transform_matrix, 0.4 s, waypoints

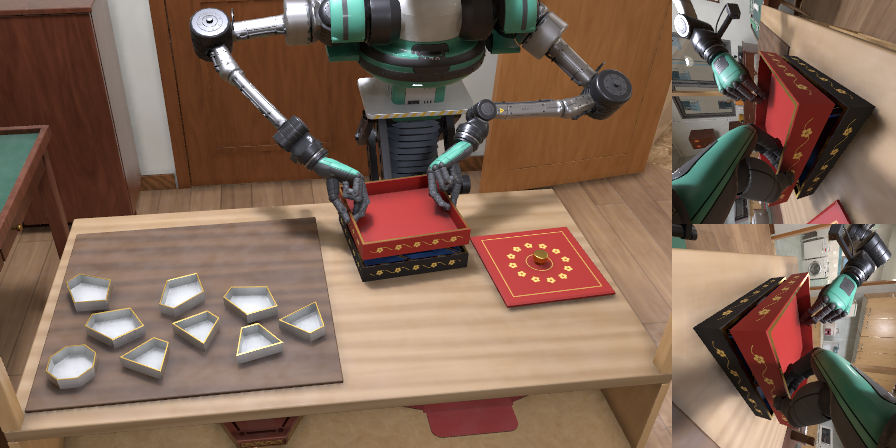R 431 -236 86, 70 6 -72, -9 100 0, 0, tips 15 40 123, 23 54 126, 6 54 125, -10 42 56, -22 42 51. L 407 -10 86, 69 6 -72, -9 100 1, 0, tips 15 -41 123, 24 -55 125, 7 -55 125, -10 -42 56, -22 -42 51. Base. Camera 1658 -414 965, -80 10 -59, 12 99 0
right matrix: -0.712 -0.092 0.696 0.431 -0.068 0.996 0.063 -0.236 -0.699 -0.003 -0.715 0.086; gripper: 0.000; thumb: 0.015 0.040 0.123; index: 0.023 0.054 0.126; middle: 0.006 0.054 0.125; ring: -0.010 0.042 0.056; little: -0.022 0.042 0.051
left matrix: -0.718 -0.087 0.690 0.407 -0.058 0.996 0.065 -0.010 -0.693 0.006 -0.720 0.086; gripper: 0.000; thumb: 0.015 -0.041 0.123; index: 0.024 -0.055 0.125; middle: 0.007 -0.055 0.125; ring: -0.010 -0.042 0.056; little: -0.022 -0.042 0.051
base: 0.000 0.000 0.000

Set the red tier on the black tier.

right matrix: -0.726 -0.084 0.682 0.432 -0.072 0.996 0.046 -0.235 -0.684 -0.016 -0.730 0.081; thumb: 0.021 0.078 0.100; index: 0.018 0.031 0.114; middle: 0.005 0.034 0.112; ring: -0.011 0.042 0.057; little: -0.021 0.041 0.052
left matrix: -0.729 -0.077 0.681 0.410 -0.059 0.997 0.049 -0.007 -0.682 -0.004 -0.731 0.078; thumb: 0.021 -0.079 0.099; index: 0.019 -0.035 0.114; middle: 0.004 -0.033 0.112
